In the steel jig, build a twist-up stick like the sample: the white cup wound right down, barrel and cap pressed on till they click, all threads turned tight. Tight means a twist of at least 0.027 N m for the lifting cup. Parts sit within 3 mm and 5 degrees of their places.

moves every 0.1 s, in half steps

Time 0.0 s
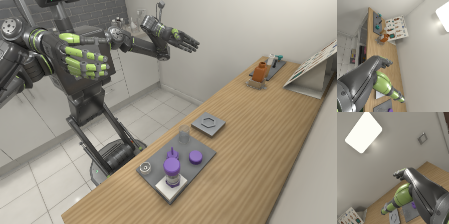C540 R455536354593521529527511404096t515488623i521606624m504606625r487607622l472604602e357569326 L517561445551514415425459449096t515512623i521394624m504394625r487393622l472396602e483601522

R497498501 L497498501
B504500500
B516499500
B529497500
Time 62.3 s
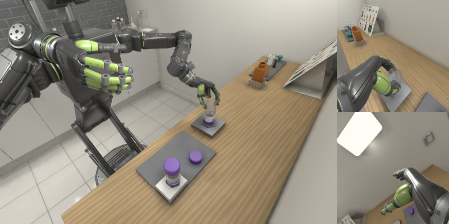C540 R472536338593521529527511404096t515488623i521606624m504606625r487607622l472604602e375570310 L539614396523578442407500462041t515483624i524427626m506427625r490457556l478458551e514574490

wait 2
L498498499
hold
L498496499
L497496501
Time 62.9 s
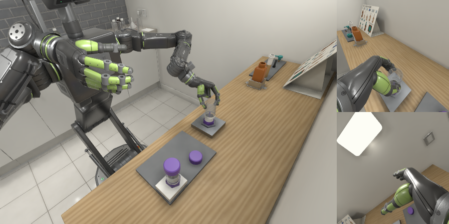C540 R472536338593522529527511404096t515488623i521606624m504606625r487607622l472604602e375570310 L539614396523578442407500462041t515483624i524427626m506427625r490457556l478458551e514574489

hold
hold
L497498501502498501500
L498500499505498503500
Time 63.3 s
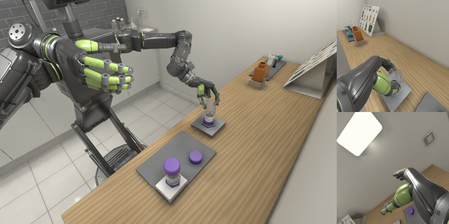C540 R472536338593522529527511404096t515488623i521606624m504606625r487607622l472604602e375570310 L539614396523579443408499462041t515483624i524427626m506427625r490457556l478458551e514574489

L498502499505494503500
L497504501504486502500
L496506500502480501500
L496506500502478501500
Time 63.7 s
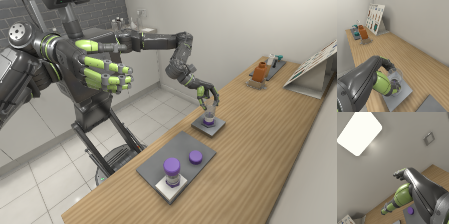C540 R472536338593522529527511404096t515488623i521606624m504606625r487607622l472604602e375570310 L539616396528581448413499451041t515483624i524427626m506427625r490457556l478458551e514574484

L497504501500490500500
L500502500500512500500e499494511
L503504504500526500500
L503504506500532500500
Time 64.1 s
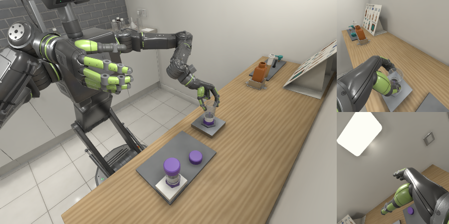C540 R472536338593521529527511404096t515488623i521606624m504606625r487607622l472604602e375570310 L539617396521581445407500463041t516483624i524427626m506428625r490457556l478458551e514574488

L503504506499532502500
L502504505499532502500t500481497i498509498m501509497
L499500502498534499500
L498500499498534499500
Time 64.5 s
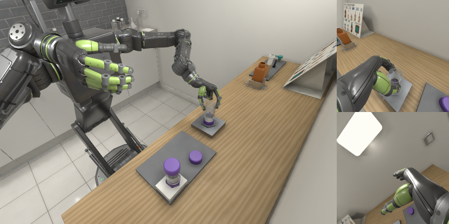C540 R472536338593522529527511404096t515488623i521606624m504606625r487607622l472604602e375570310 L539618396508581442401499485041t515484624i524427625m507428625r490457556l478458551e512573495

L501498498500530500500
L503500499500526500500e495488518
L503500499500518500500
L502502501499510502500
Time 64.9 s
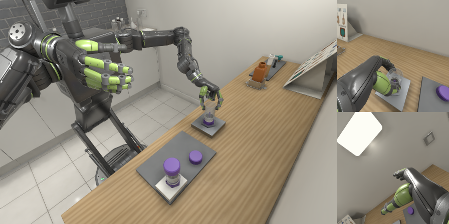C540 R472536338593522529527511404096t515488623i521606624m504606625r487607622l472604602e375570310 L539618395498581442400499501041t515484624i524428625m507428625r490457556l478458551e511572500

L499504502
L496508503500502500500
L497508501
L497508501
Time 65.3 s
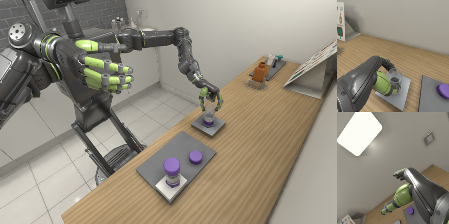C540 R472536338593522529527511404096t515488623i521606624m504606625r487607622l472604602e375570310 L539620396497581442400498503041t515484624i524428625m507428625r490457556l478458551e511572501

L497508501
L497508501
L500508500
L499510502
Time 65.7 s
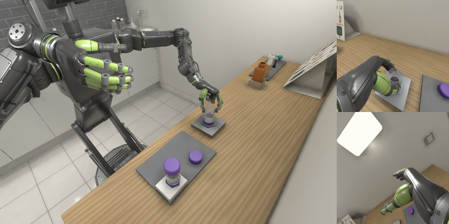C540 R472536338593521529527511404096t515488623i521606624m504606625r487607622l472604602e375570310 L539622395497581441400499503041t516484624i524428625m507428625r490457556l478458551e511573500

L497510501
hold
hold
hold
hold
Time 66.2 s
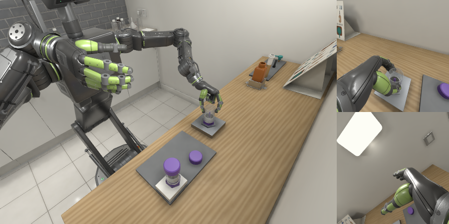C540 R472536338593522529527511404096t515488623i521606624m504606625r487607622l472604602e375570310 L539622395497581441400499503041t516484624i524428625m507428625r490457556l478458551e511574500

L496514503t501471493i498513497m499513496
L496522503t501465490i498516496m499515495
L496526503
L496530503m499516495
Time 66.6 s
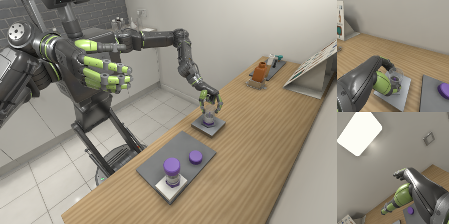C540 R472535338593521529527511404096t515488623i521606624m504606625r487607622l472604602e375570310 L539623395498580440400500503040t517483624i524428625m507428624r490457556l478458551e511574500

L496532503t501466490i498517496
L496534503
hold
L497530501
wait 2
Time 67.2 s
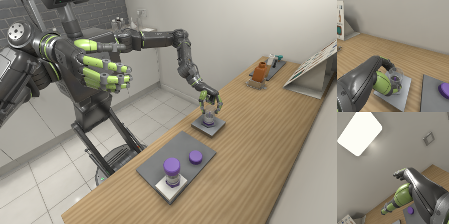C540 R472535338593521529527511404096t515488623i521606624m504606625r487607622l472604602e375570310 L539624396498580440400500503039t518483624i525428625m507429624r490457556l478458551e511575500

L497518501504500502500t500482496i499508498m500508498
L498508499502500501500t499500500i500501500m500501500
L499502497t500502500i500498500m500498500
L497494501t500503500i500496500m500496500
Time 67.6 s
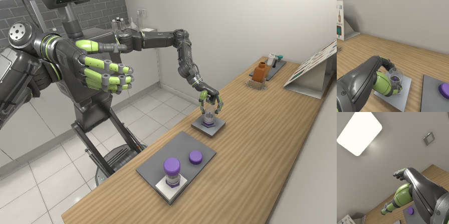C540 R473536338593522529527511404096t515488623i521606624m504606625r487607622l472604602e375570310 L540624395498580441400500503044t519486624i525426625m507427624r490457556l478458551e511575501

L496476512t499508500i500488500m500489501r500501502l500501501
L494458524t498519500i499479500m500478501r500503503l501503503
L480442512t497514500i499483500m500482501r500501505l501502505
L465438484r500501503e507476486
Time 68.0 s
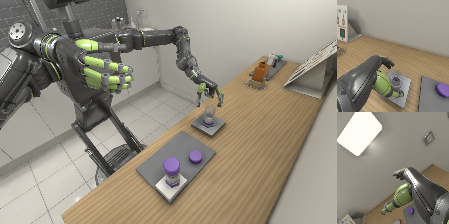C540 R472535338593521529527511404096t515488623i521606624m504606625r487607622l472604602e375570310 L537615398498580440400500503080t516502625i524406625m507406626r490459560l479461555e510572504

L453458448t499500500r500499504l500500502e519486447
L445484419r500500504l500500502e525498414
L446504406
L450514406l501500502
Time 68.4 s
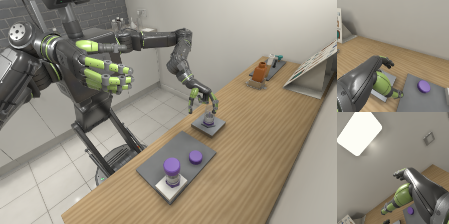C540 R473536337593522529527511404096t515488623i521606624m504606625r487607622l472604602e375570310 L526613380498581441400500503081t515501625i524405625m507405626r490459564l478461557e514571488

L456528411r500500502
L463544415l500500502e499526404
L473558422498502499500r500501501e491532414
L481562429l500500501e486538425
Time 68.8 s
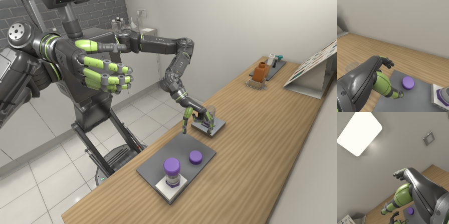C540 R472536338593521529527511404096t515488623i521606624m504606625r487607622l472604602e375570310 L519623361498580441400500504081t515501625i524405625m507405626r490459566l478461559e514577467

L489558444500500500500e484536440
L495542463e488524459
L497524485
L499506497
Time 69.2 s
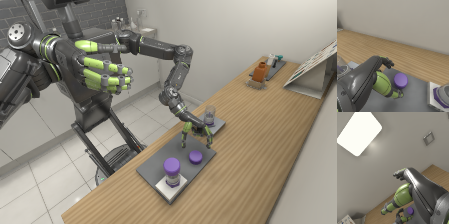C540 R472536337593521529527511404096t515488623i521606624m504606625r487607622l472604602e375570310 L518631354498581441400500504081t515501625i524405625m507405626r490460566l479461560e512583457

hold
hold
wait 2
L500498504
hold
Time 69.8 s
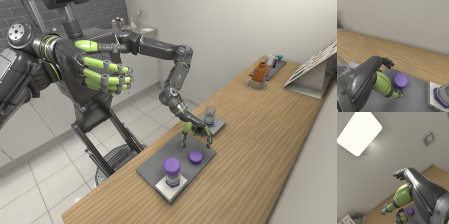C540 R472536337593521529527511404096t515488623i521606624m504606625r487607622l472604602e375570310 L518631354498580441400500504081t515501625i524405625m507405626r490460566l479461560e512583457

hold
hold
L498510495t500496500i500505500m499505500
L499522486500502500500
L499530481t499496500i500505500m500505500
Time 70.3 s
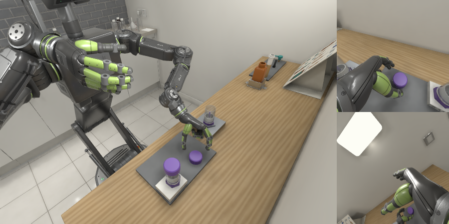C540 R472536338593521529527511404096t515488623i521606624m504606625r487607622l472604602e375570310 L518634352497581441400500504074t516498625i524409625m506409626r490460566l479461560e511584456

L499528481t499496500i500505500m500505500
L498522483i500505500m500505500
L499516488t500497500i500505500m500505500
L498508495t500497500i500505500m500505500
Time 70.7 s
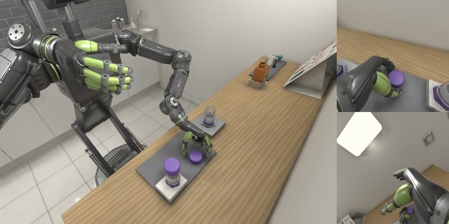C540 R472536337593521529527511404096t515488623i521606624m504606625r487607622l472604602e375570310 L518640348497581441400500505064t515494625i524415625m506415626r490460566l479461560e509588452

L498504499t500497500i500505500m500505500
Lt500497500i500505500m500505500
Lt500496500i500505500m500505500
Li500505500m500505500
